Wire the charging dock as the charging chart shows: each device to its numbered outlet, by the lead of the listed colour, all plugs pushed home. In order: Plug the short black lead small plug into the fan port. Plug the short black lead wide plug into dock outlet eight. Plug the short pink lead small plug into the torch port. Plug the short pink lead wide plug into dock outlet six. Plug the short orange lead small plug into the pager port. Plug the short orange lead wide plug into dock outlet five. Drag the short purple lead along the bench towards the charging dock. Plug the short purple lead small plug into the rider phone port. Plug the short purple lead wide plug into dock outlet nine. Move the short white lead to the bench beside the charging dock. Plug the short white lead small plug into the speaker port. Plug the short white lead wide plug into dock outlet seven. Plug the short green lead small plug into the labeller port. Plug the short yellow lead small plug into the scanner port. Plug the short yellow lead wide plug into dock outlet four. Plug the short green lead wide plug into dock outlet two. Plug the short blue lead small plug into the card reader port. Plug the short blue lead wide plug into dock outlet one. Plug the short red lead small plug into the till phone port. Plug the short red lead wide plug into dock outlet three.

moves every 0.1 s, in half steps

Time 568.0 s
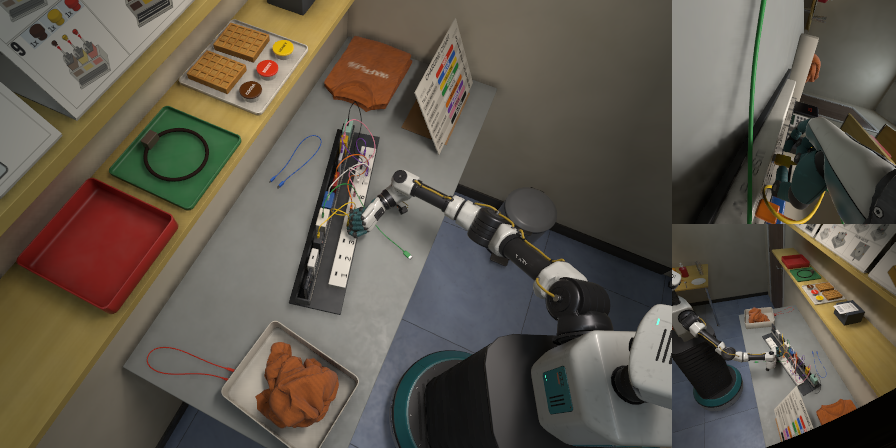C563 R516824416410543509486493401012t516528606i519566609m506543568r490542559l478540554e616772387

Rm500500506r500500504
Rm500500505r500500504l500500503
R502492496501500494500r500500502l500500502
R500486496501504487500r500500502l500500502
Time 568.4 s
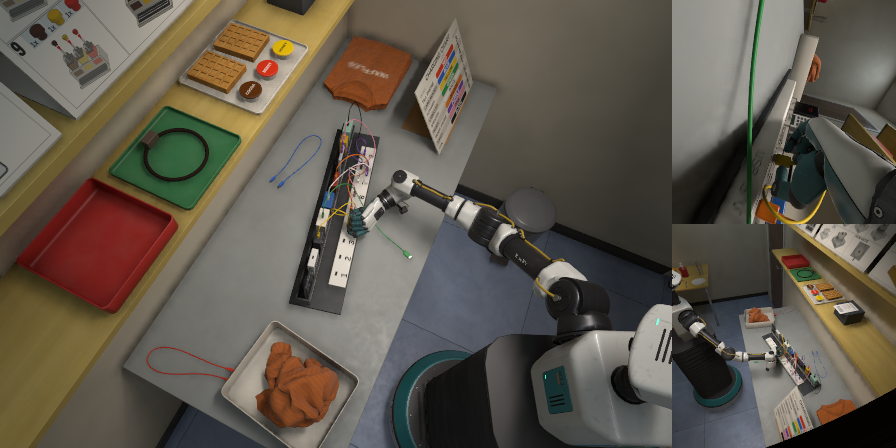C563 R516823416411545509486493401011t517528606i517566608m506543574r490541564l478540558e616772387

R496480498503506479500
R495478496504508476500r500500502
R493480497504508476500r500499501l501500501
R493482497503508479500r500499501
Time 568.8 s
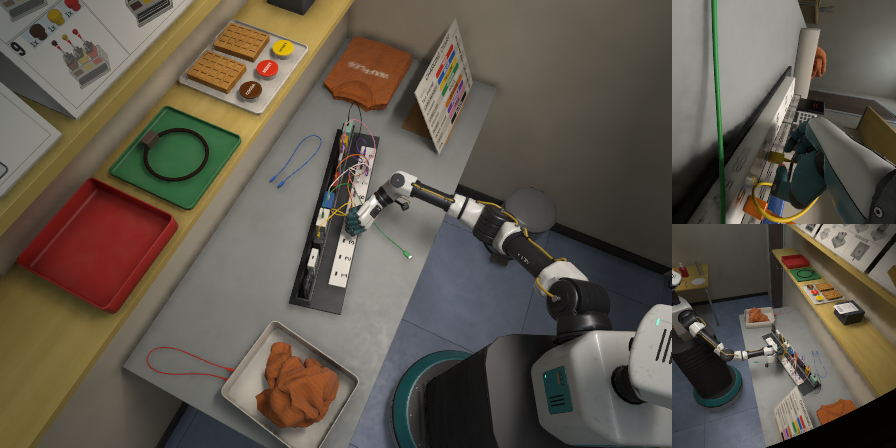C563 R515821417420558515480498402011t517528606i517566608m506543574r490541566l479539559e619771388

R496486498502506485500
R499490498
hold
hold
hold
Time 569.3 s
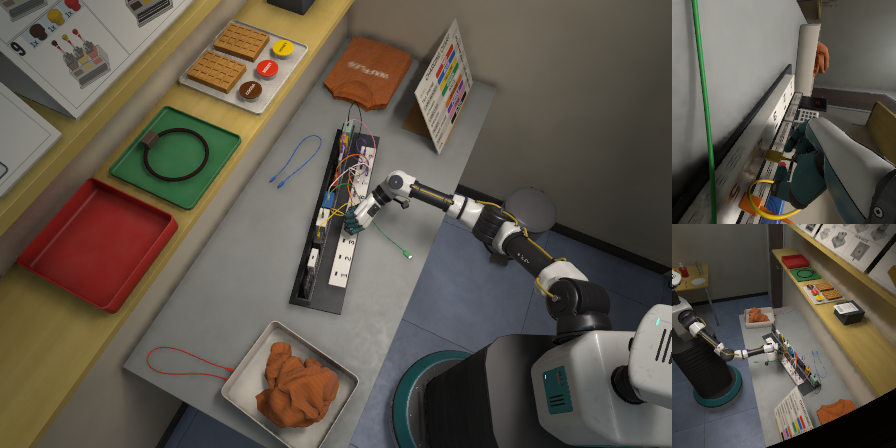C563 R515820417423561517478499402011t517528606i517566608m506543574r490540566l479539560e619771388

hold
hold
hold
R501496494
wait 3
R500498496t501505500i501495500
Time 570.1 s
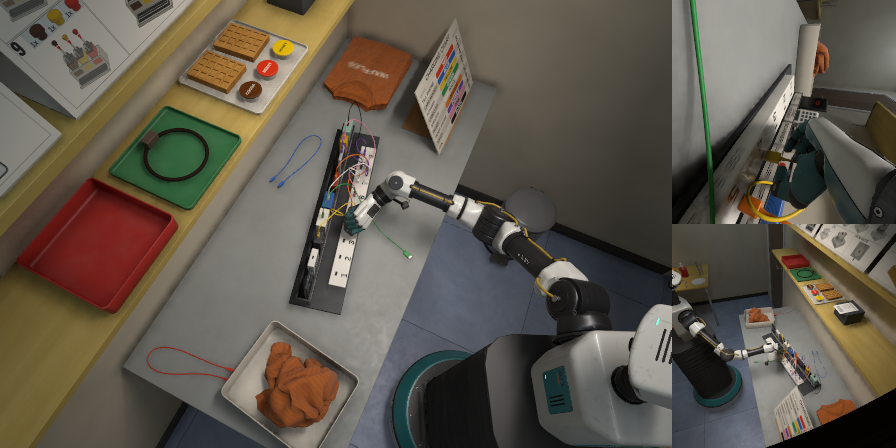C563 R515820416423561517478499402011t517528606i517565608m506543574r490540566l479539560e619771388

R496500493
hold
Rt500502500i500495500
Rt500497500i500495500
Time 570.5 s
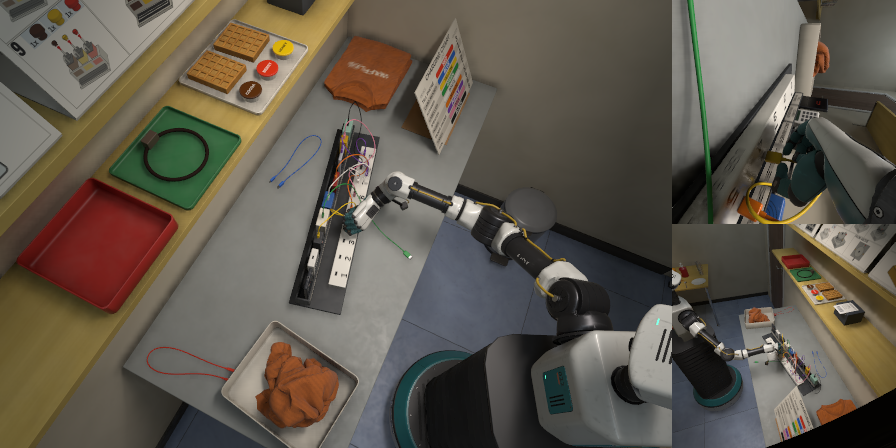C563 R514820416423561517478499402004t517532607i518559608m506543574r490540566l479539560e618771388

Ri500495500
Ri501495500
Rt500503499i500498499
Rt501506498i501497498m500500497r500500497l500500497
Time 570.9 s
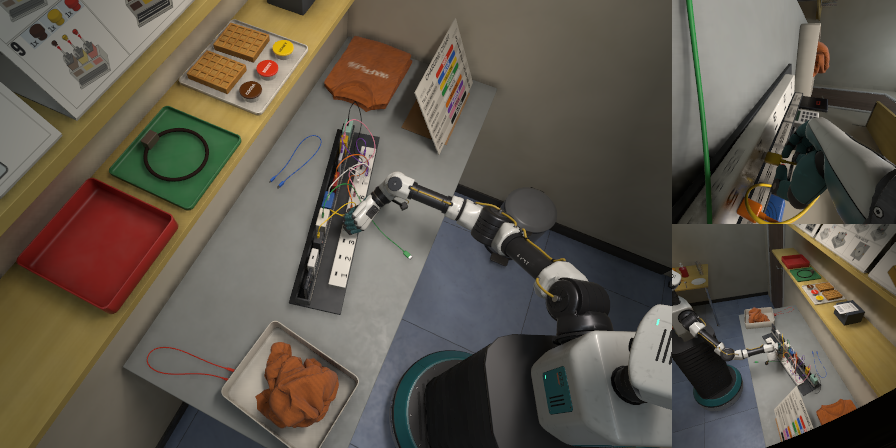C563 R514820416423561517478499402005t517531607i518556608m507543574r490540566l479539560e618772388

hold
Rt501505498i501496497m500500497r500500497
Rm500500497r500500497l501500498
Rm500500497r500500497l501501498
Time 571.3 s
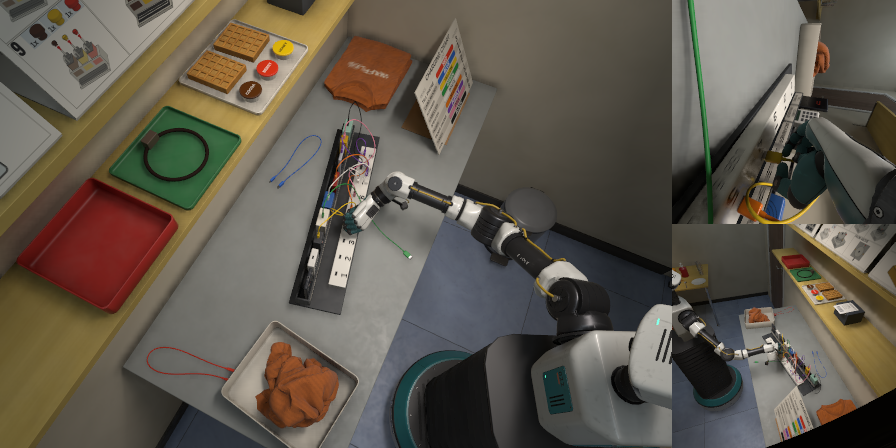C563 R514820416423561517478500402003t517533606i518558609m507543570r490540562l479539556e618771388

Ri501494497m500500497l500501498
Rt501504498m500500497r500500497l500500498
Rm500500497l500500498
Rt500505497i501493496m500500497r500501498l500501498
R502498496t501507497i502491495r500501498l500501498
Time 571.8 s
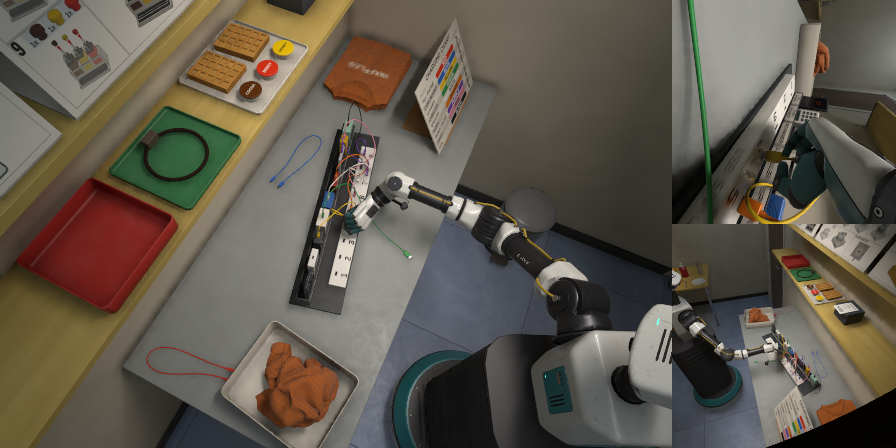C563 R514820416423561517478499402000t518534606i519556608m507543565r490541558l479541553e618771388

R502502496i501493497m500501498
R502506496t501506498i501493497r499501498l500501498
R502510499t501507497i501492496m500501498
R502514499t502509496i502491495m500501499
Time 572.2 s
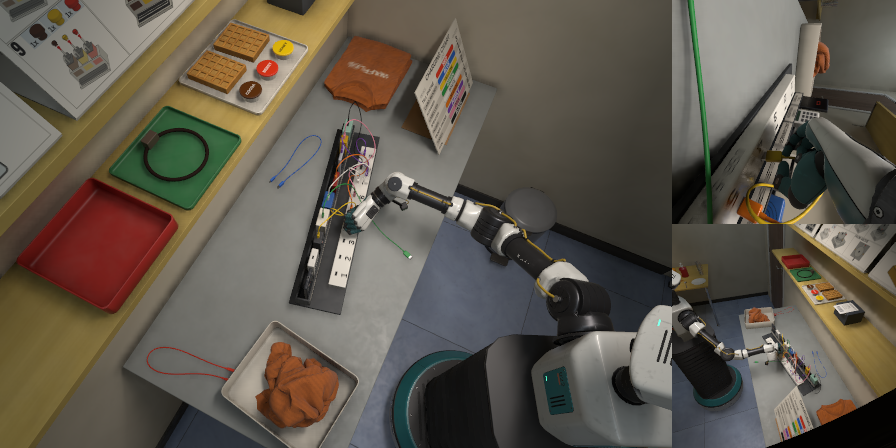C563 R514821416423561517478500402000t517535605i519555608m507545563r490542556l478542551e618772387

R503518498r500502499
R503518498501500497500
hold
hold
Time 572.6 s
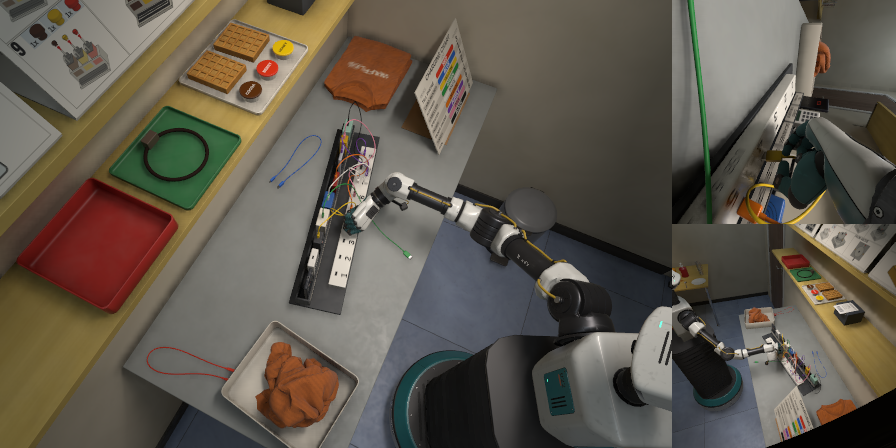C563 R514821416423561517478500402000t517536605i519555608m507545563r490543556l478542551e617772387

hold
R506516501
R507514503
R508514505
R509512506
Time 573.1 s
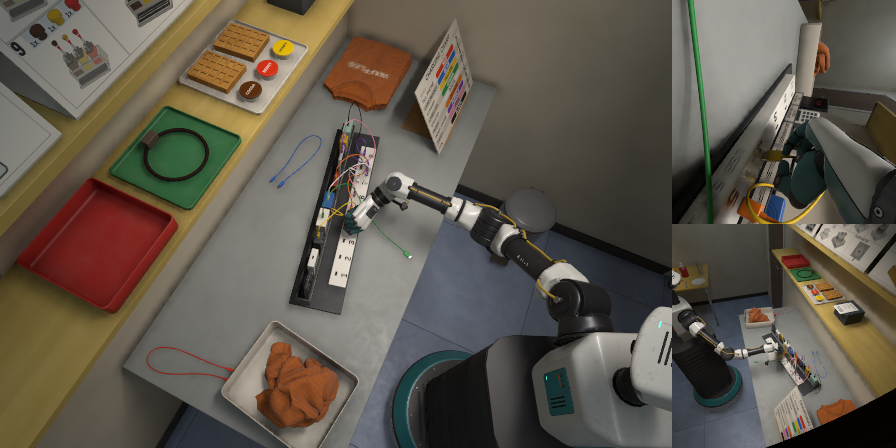C563 R514821416423561517478500402000t517536605i519556608m507545563r490543556l478542551e617772387

R510514508
hold
R507516507
hold
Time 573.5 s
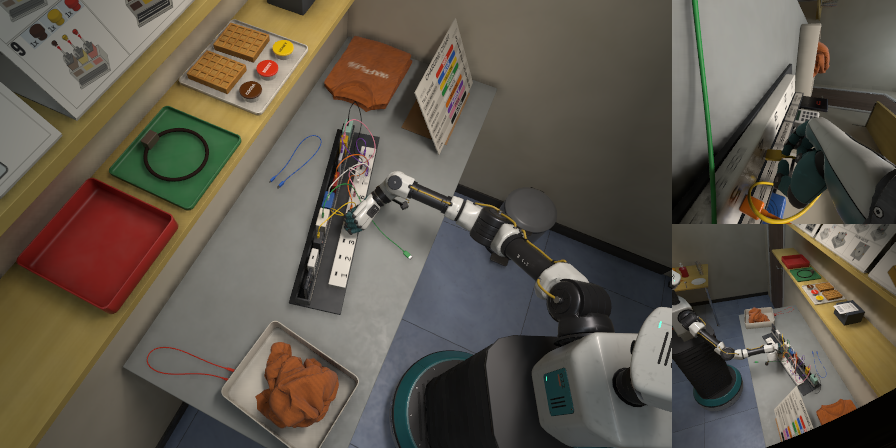C563 R514821417423561517478499402000t518536605i519555607m507545563r490543556l478542551e617771387

hold
hold
hold
R506504498
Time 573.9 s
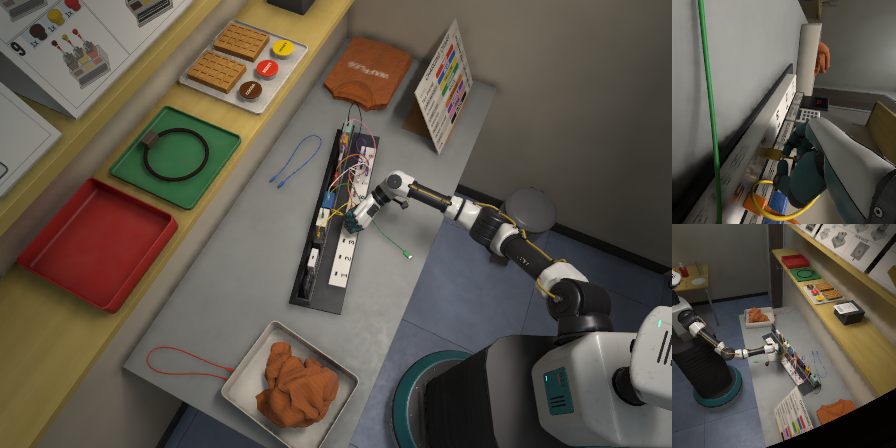C563 R514821417423561517478499402000t519536606i520555607m507545563r490543556l478542551e616771387

R506498498
R504492500
R503488498
Rt500509496i501491496
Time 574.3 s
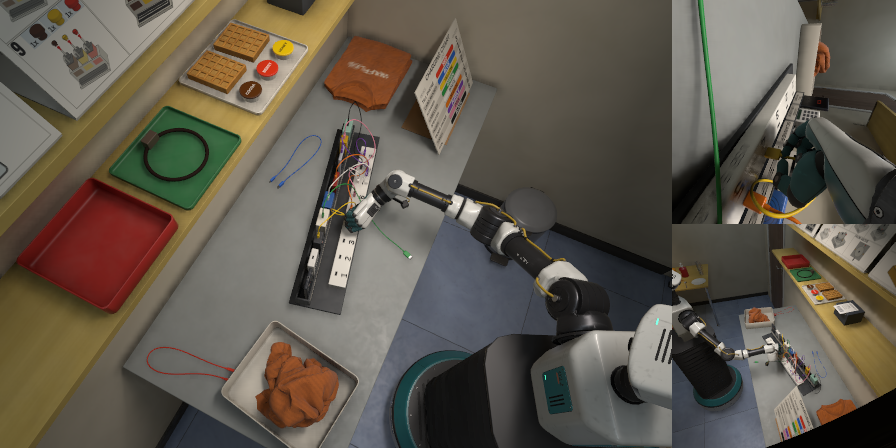C563 R515821418423562517478500402000t519537605i520552607m507545563r490543556l478542551e618771388

hold
Rt500509496
Rt500510495i500491494
hold
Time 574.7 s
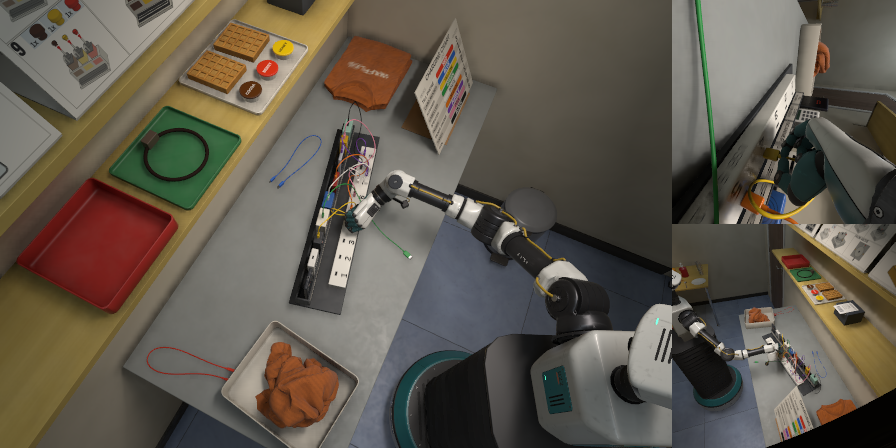C563 R515820417423562517478500402000t519539605i521551607m507545563r490543556l478542551e618771388

Rt500507497i500493496
Rt500504498i500495497
Rt500503499i500496498
hold
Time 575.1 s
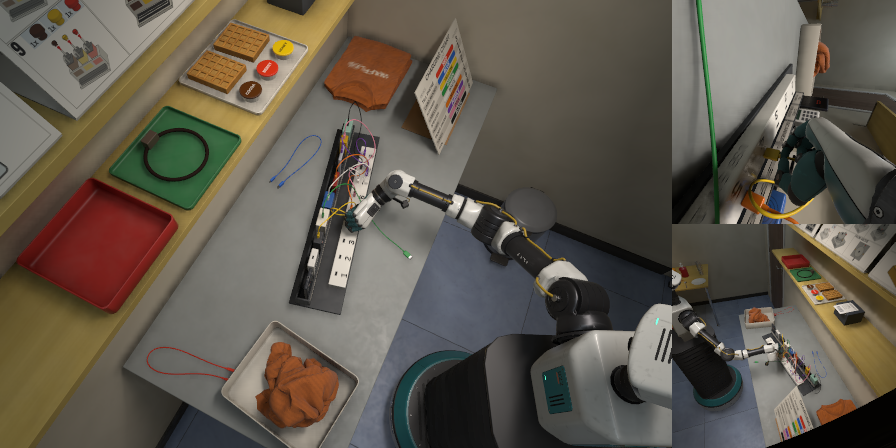C563 R515820417423562517478500402000t518540606i520550608m507545563r490543556l478542551e618771388

Rr500500501l500500501
Rm500500501
R503490498
hold
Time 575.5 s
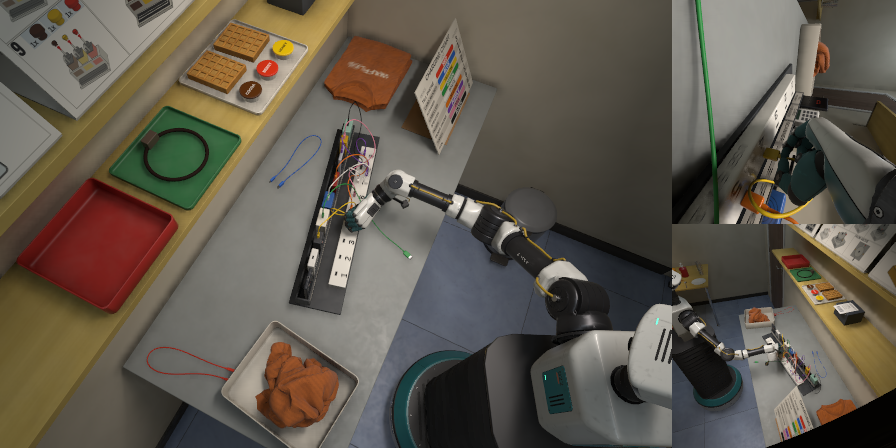C563 R515820418423562517478500402000t518539606i520551608m507545564r490543557l478542552e618771388

hold
Rt500505498i500495497
R505492497t500504498
hold
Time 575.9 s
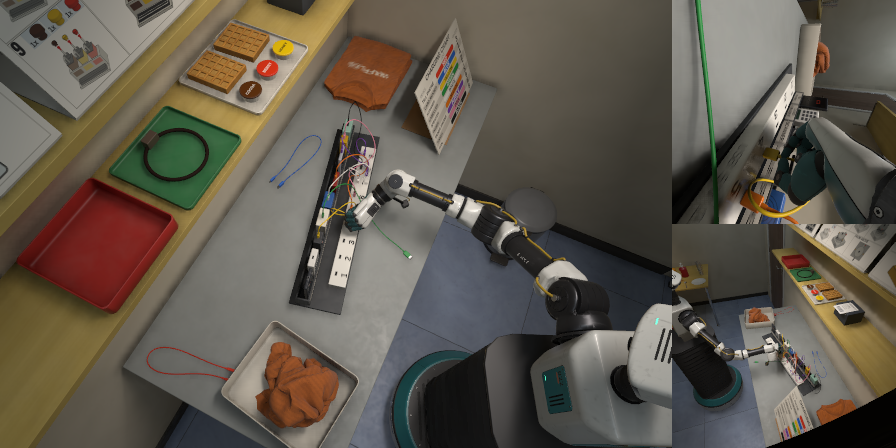C563 R515820418423562517478500402000t518539607i519551608m507545564r490543557l478542552e618771388

Rt500503498i501497497r500499500
Rt500497499i500504498m500500502r500499502l501498502
Rt499491500i498513499m500499504r500499505l501498506
Rt499488500i498514499m500499506r500498508l501497505
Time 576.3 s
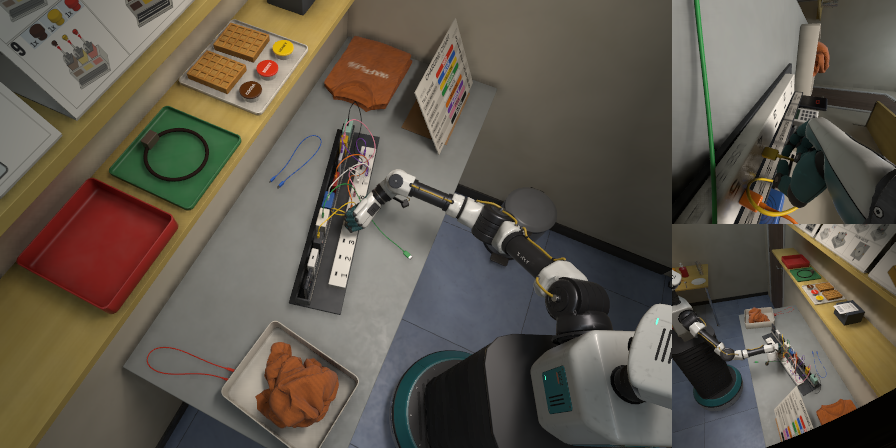C563 R515819418423562517478500402003t518534606i518559607m507545566r490542560l479540555e618771388

Ri498512501l500499506
Ri499505500m500500506r500498503
Rm500500505r500500502
hold
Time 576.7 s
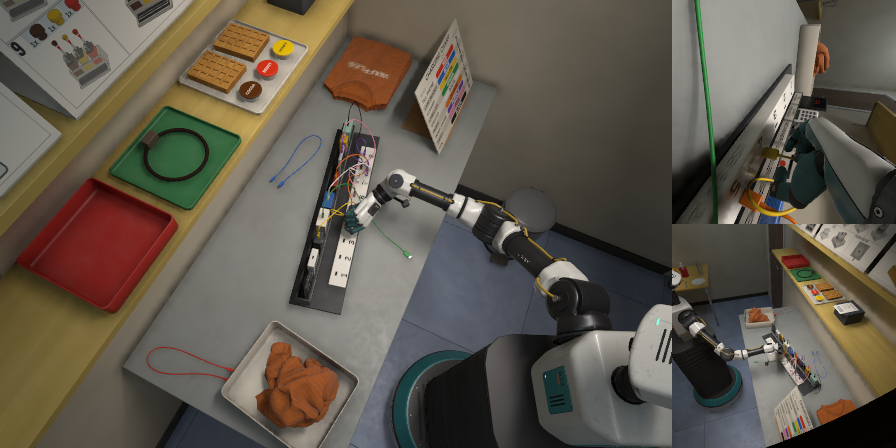C563 R515820418423562517478500402014t517527606i517567607m507544573r490540565l478539560e618770388

Rr500500501
R501494497
Rm499499501
hold
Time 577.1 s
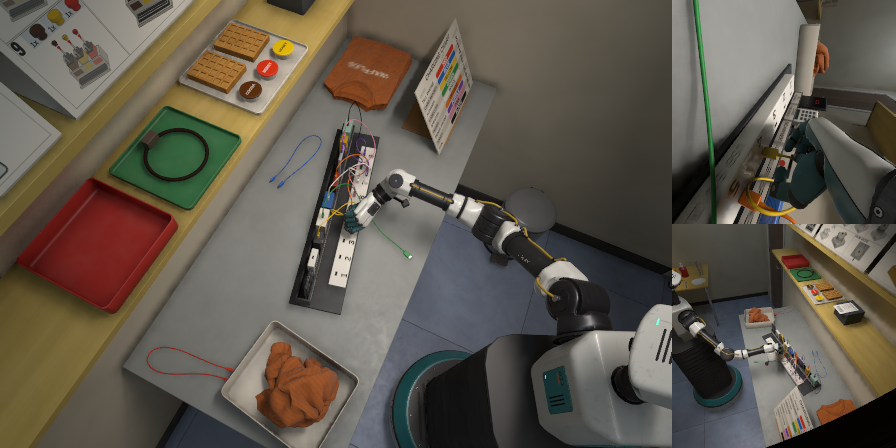C563 R515819418423562517478500402013t517527606i517567607m506543575r490540566l478539560e618770388

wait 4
Rm500501500
hold
hold
R525482494490498488500t500499500i500501500
R549466488478496473500m501500500
R568448480470498460500
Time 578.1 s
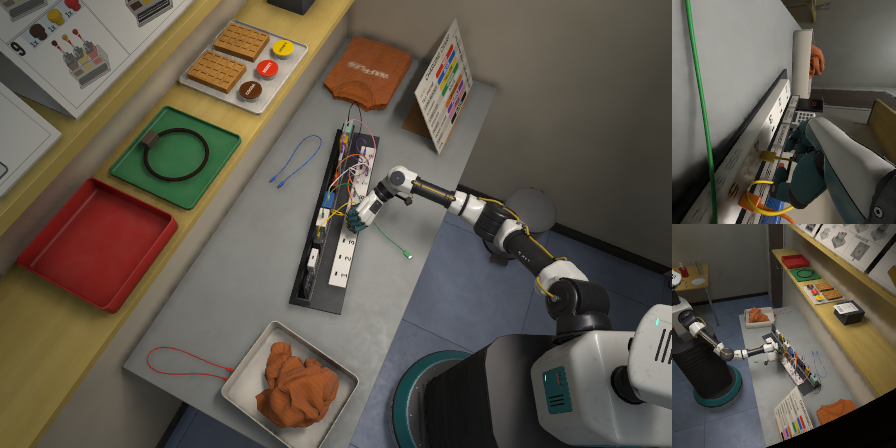C563 R519817417428569512479495402015t518526606i517567607m506544575r490540566l478539560e620768390

R576442473466500450500
R578446470467502448500
R577460468469506444500m499500500
R573484466471512443500
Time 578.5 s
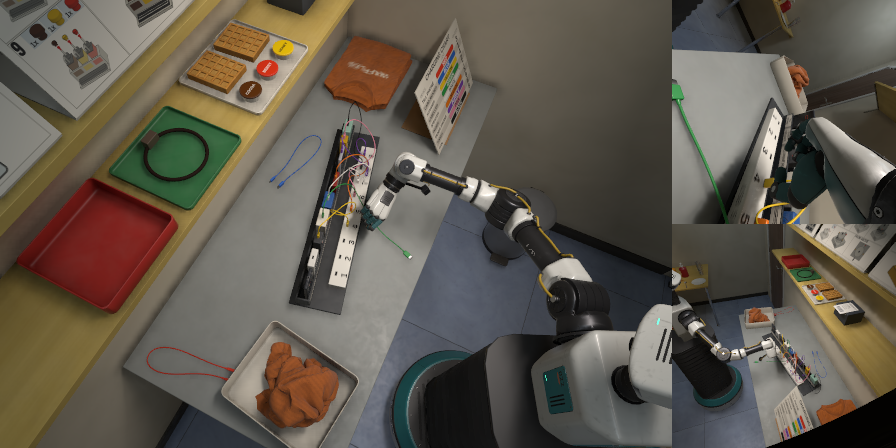C563 R535809411456590495473482405015t518526606i517568607m507544574r490540566l478539560e626759396

R570502465474516441500
R568522466477520441500
R564534467479522445500
R562544468482526445500
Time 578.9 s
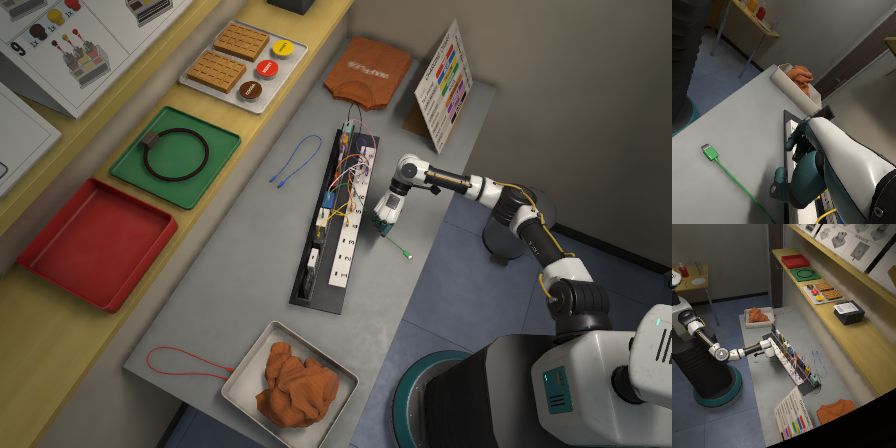C563 R549813404492598483454481413015t518526606i517568607m506544574r490540566l478539560e630757397

R560548467485528446500
R554546470487526449500
R549540473488524455500
R541532479492520465500
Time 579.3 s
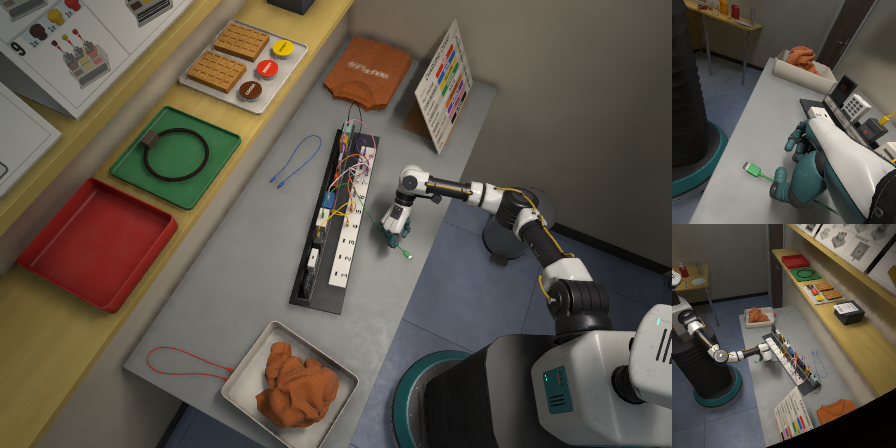C563 R561822398522593472434493425015t518526606i517568607m506544574r490540566l478539560e633761396

R534522483495516473500
R521512489496508483500
hold
hold
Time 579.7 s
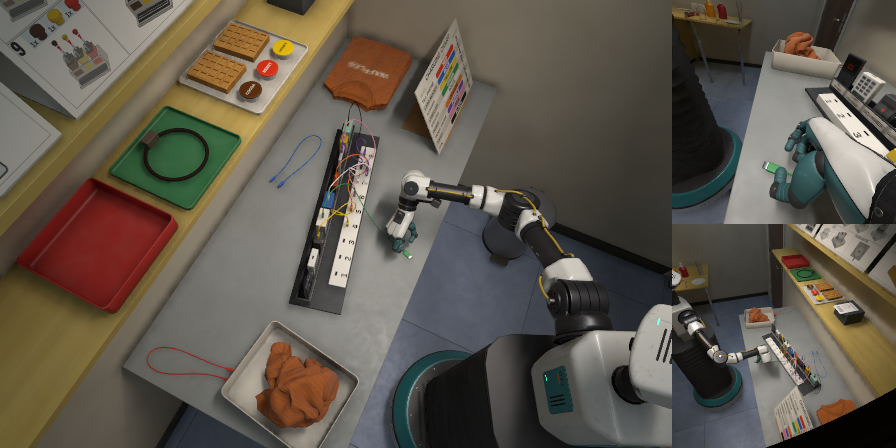C563 R566826396532589467429500430015t518526606i517568607m506544574r490540566l478539560e634762396

hold
hold
R505516492
R506536487
R508548486
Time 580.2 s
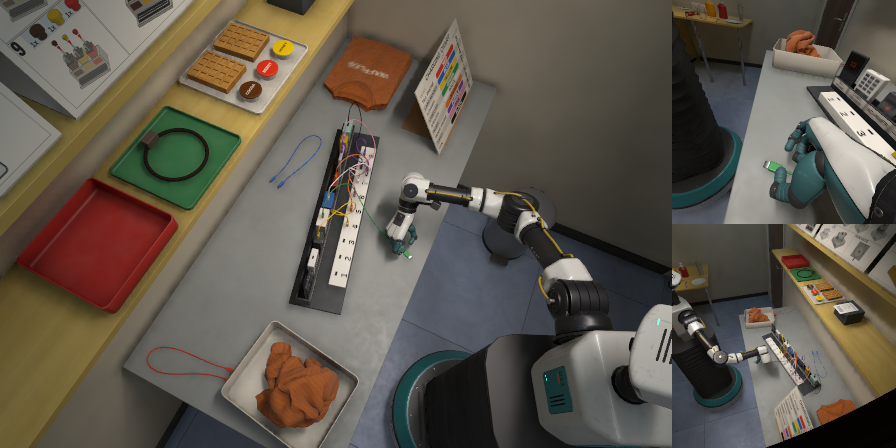C563 R567829395532589467429500430015t518526606i517568607m506544574r490540566l478539560e634764394

R507546489
R505538492
R501528494
R501514497
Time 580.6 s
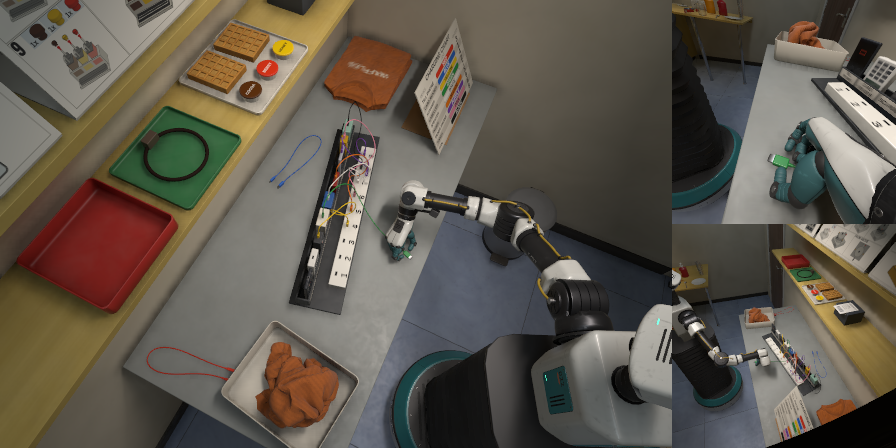C563 R567838394532589467429499430015t518526606i517568607m506544574r490540566l478539560e633771391

R501504497
hold
hold
hold
R504496502t500505500i500496500
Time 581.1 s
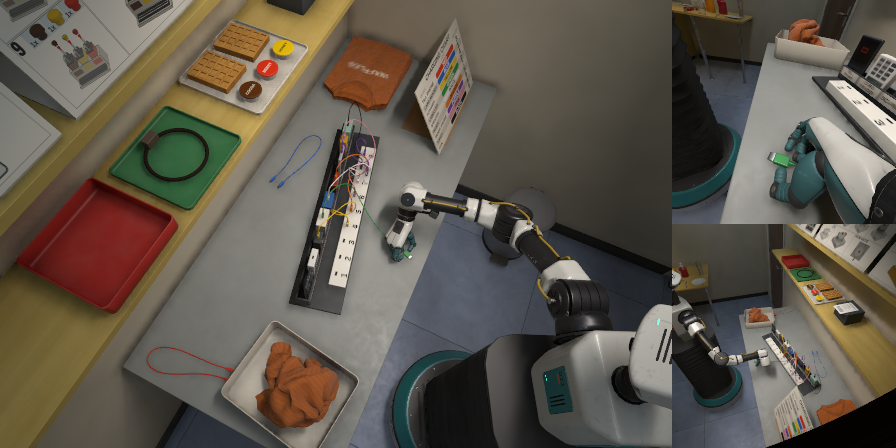C563 R567839394532589467429500430015t518526606i517568607m506544574r490540566l478539560e632771390

R505496504
R505496504i500495500
Rt500502500i501495500
Rt500501500i501495500
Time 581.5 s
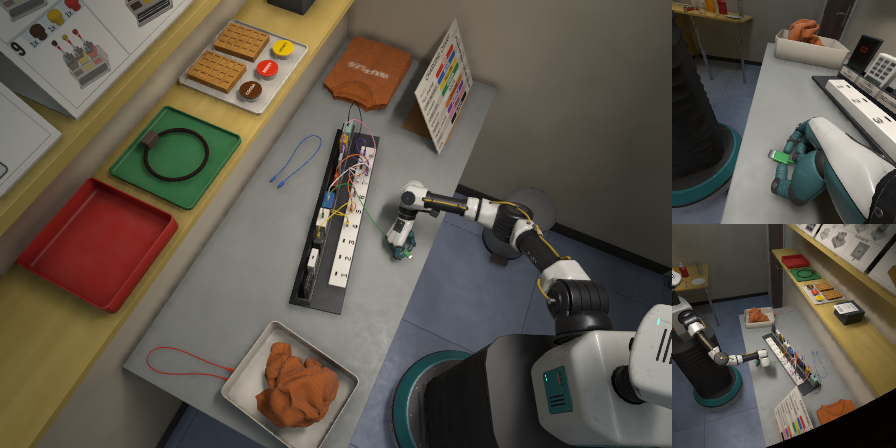C563 R568839395532589467429500430007t518531606i518562608m506544574r490540566l478539560e632771391

Rt500497500i501495500
Rt500496500i500495500
Rt500500499i500499499
Rt500506498i500497498m500500497r500500498l501500498
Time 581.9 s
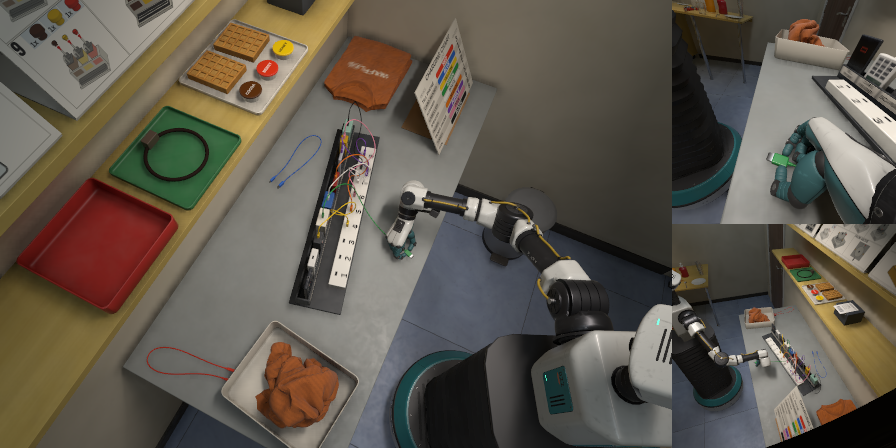C563 R568839395532589467429500430007t518529606i518559608m506544574r490540566l478539560e632771391

Rr500500497
Rm500500497l501501497
Rt501505499i501496498m500500497r500500497
Rm500500497r500500497l501500497
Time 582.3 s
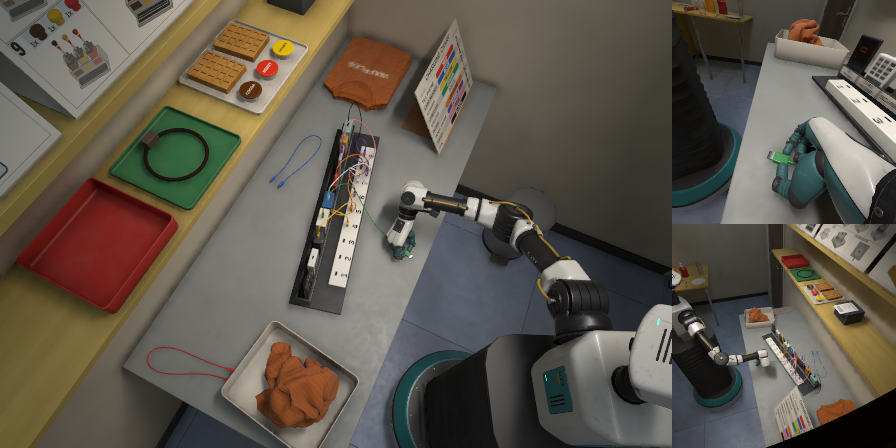C563 R568839395532589467429500430005t518532606i518559608m506544570r490540562l479540557e632771391

Rm500500497l500500498
Rt500504498m500500497r500500497l500500498
Rm500500497l500500498
hold
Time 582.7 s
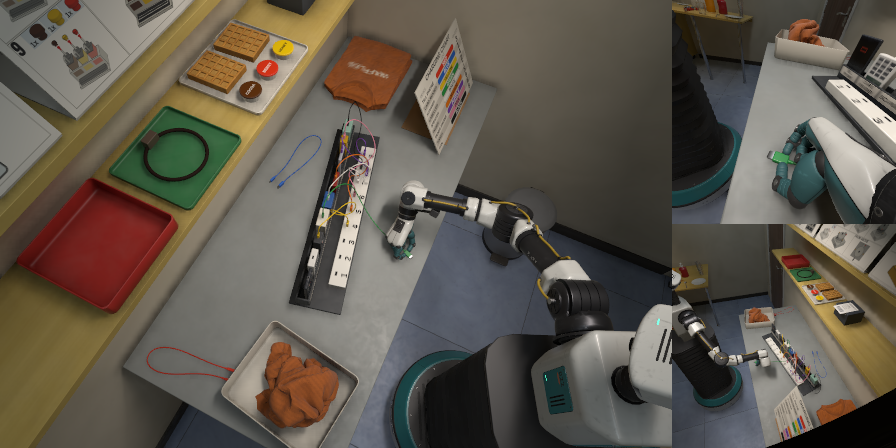C563 R568839395532589467429500430004t518533606i519560608m506544566r490540559l479540554e632771391

Rm500500497r500501498l500501498
hold
R501492497
R501486497m500501498r499501498l500501499
R501480497
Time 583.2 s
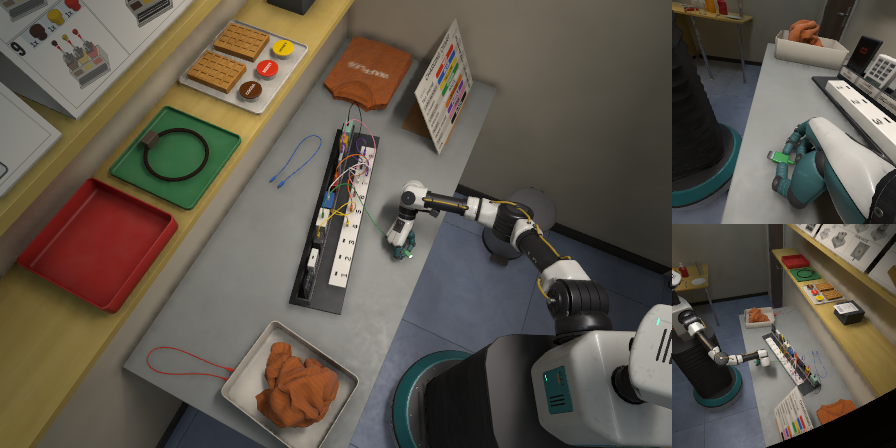C563 R568838395532589467429499430004t518533606i518560608m506544564r490541557l478541552e633770391

R502476499
R502476499r500502499l500500499
R501476497
R502480496
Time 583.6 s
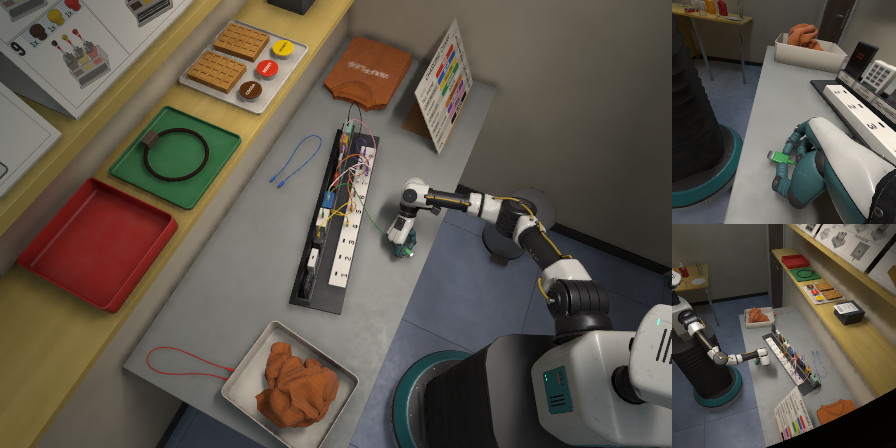C563 R568834395532589468429500430005t518533606i518560608m506545562r490543556l478542551e634767393

hold
hold
hold
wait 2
R500496500
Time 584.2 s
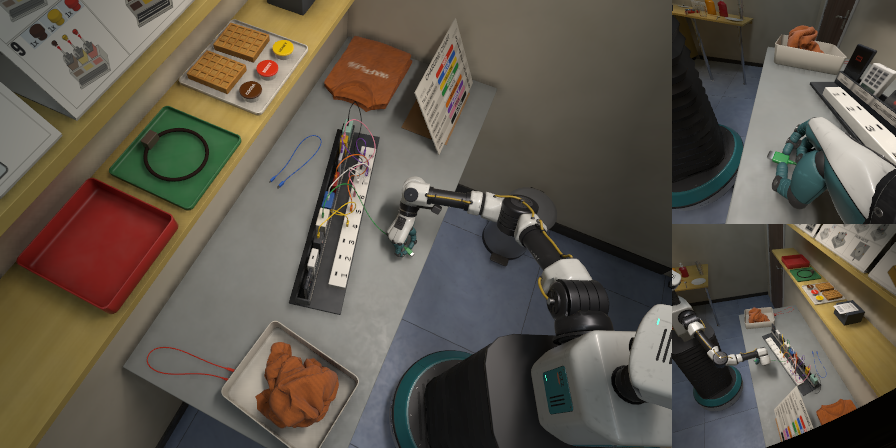C563 R568833395532589467429500430005t518533606i518560608m506545562r490543556l478542551e635766394

hold
hold
R501498497
hold
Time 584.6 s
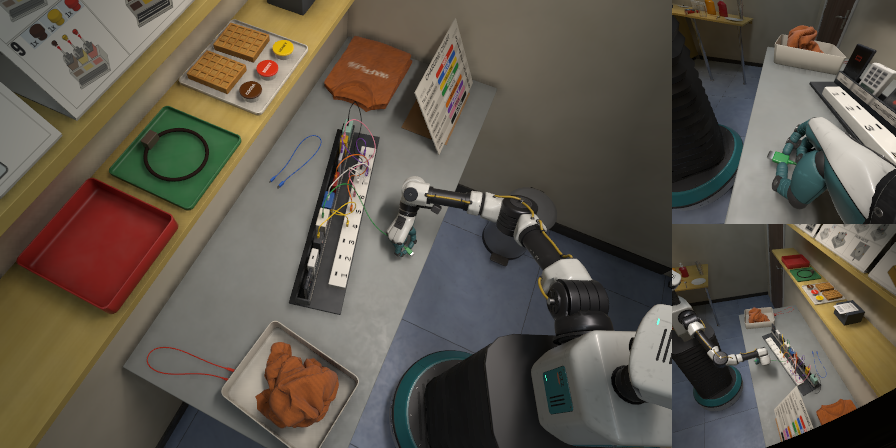C563 R568833395532589467429500430005t518533606i518560608m506545562r490543556l478542551e634766394

hold
R497464495502482511500t500504498i501494497m500500501
R490432492504464521500t500507497i501491496
R479412482503452534500t500508496i501491495
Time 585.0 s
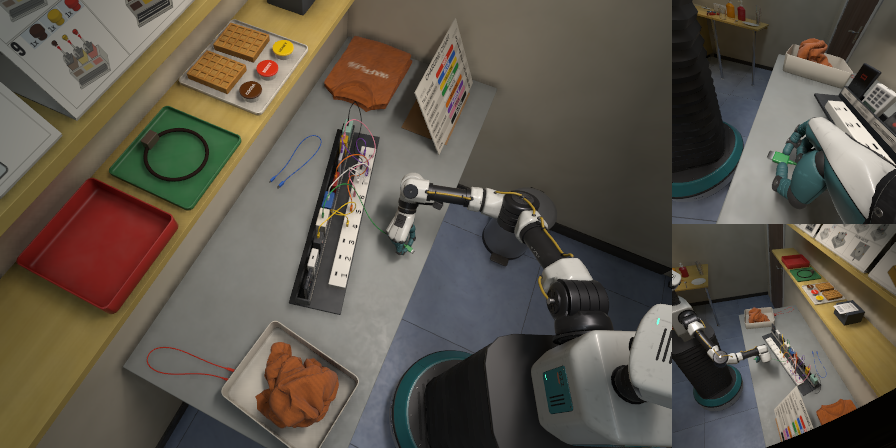C563 R566825395528592474441495420005t518533606i518560608m506545563r490543556l478542551e634763395

R470416472501452542500t501509496i502490495
R460424459499454548500m500500499
R451436456499460550500
R439450456500466557500
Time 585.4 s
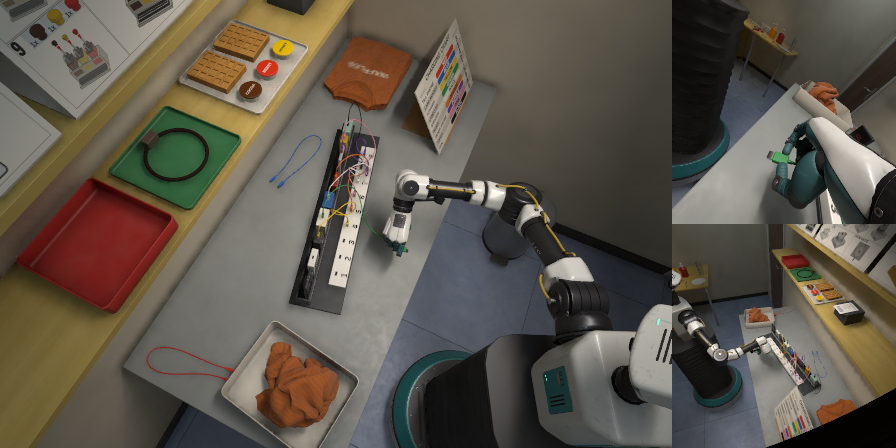C563 R557812387503598479472480406005t518533606i519559608m506545562r490543556l478542551e633756398

R431462466503474560500
R426476476508482561500
R418488486512490564500
R415498493515496564500
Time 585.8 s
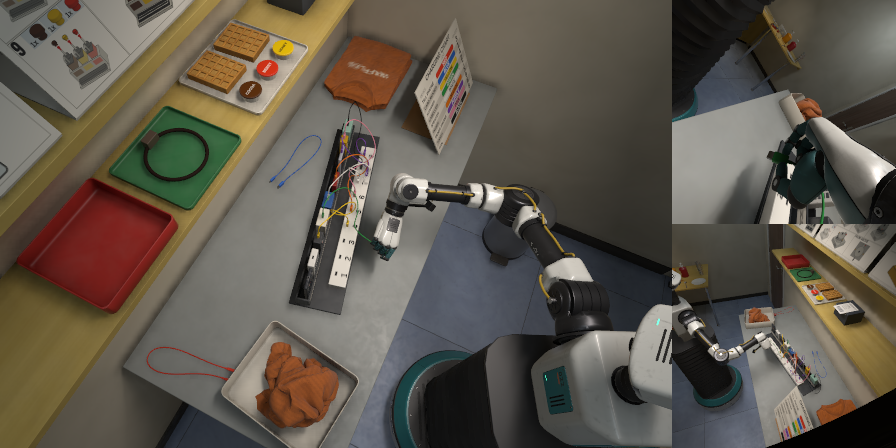C563 R539808384464592483492479403005t518533606i519559608m506545562r490543556l478542551e631758397

R413500498517500565500
R416502501519502564500
R417504503521506563500
R422504507520510558500
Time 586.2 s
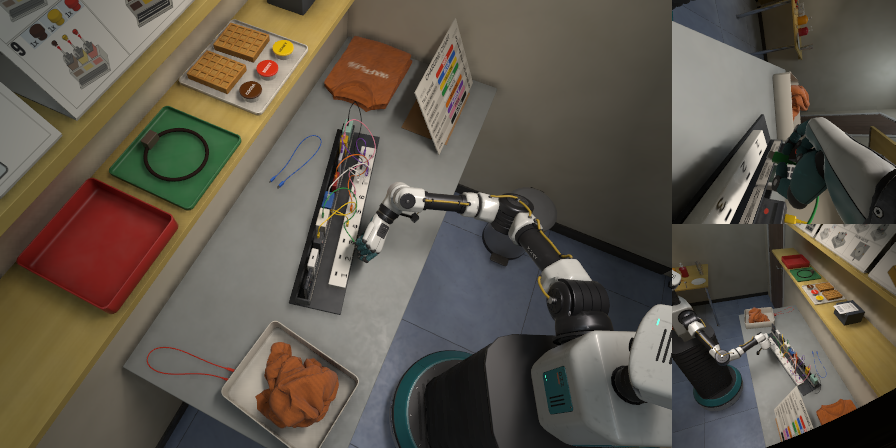C563 R521808385429570495498490401005t518533606i519559608m506545562r490543556l478542551e630765394

R430504509520512551500
R444504509519512540500
R457502506513512532500
R476500503507508519500
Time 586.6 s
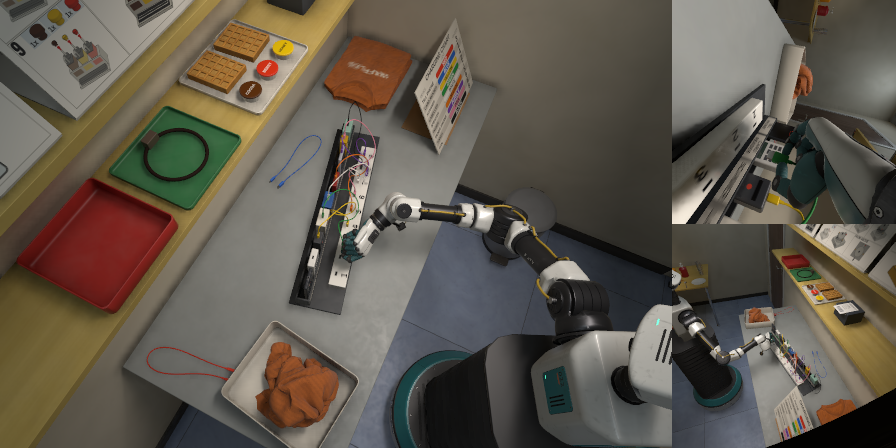C563 R509808387413549507492499400005t518533606i519559608m506545562r490543556l478542551e629772390

hold
hold
hold
hold
R501514497502506499500
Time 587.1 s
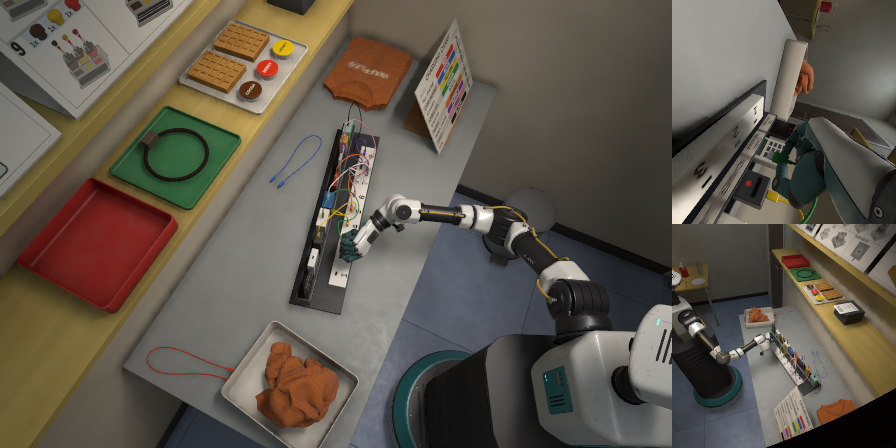C563 R509808387412548508491500400005t518533606i519559608m506545562r490543556l478542551e628773389

R501532497502510499500
R500544496500514500500
R499542498500514500500
R499536498502512499500
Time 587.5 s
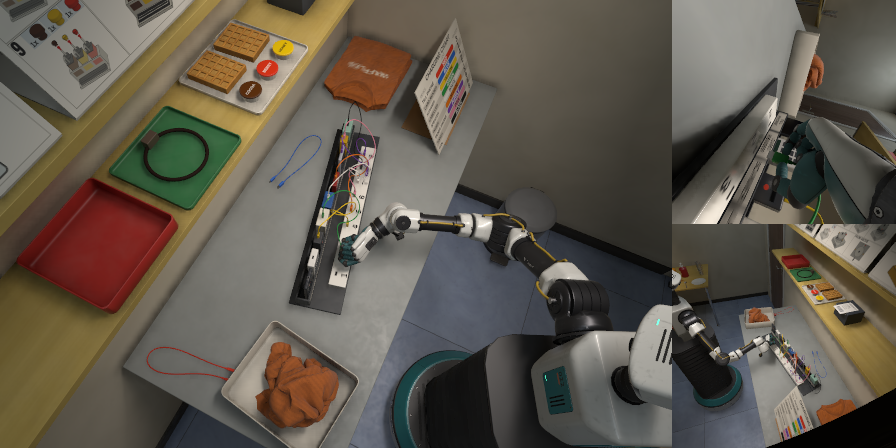C563 R509817388414548516482500402005t518533606i519559608m506545562r490543556l478542551e630778386

R499528498502508499500
R501516497
hold
hold
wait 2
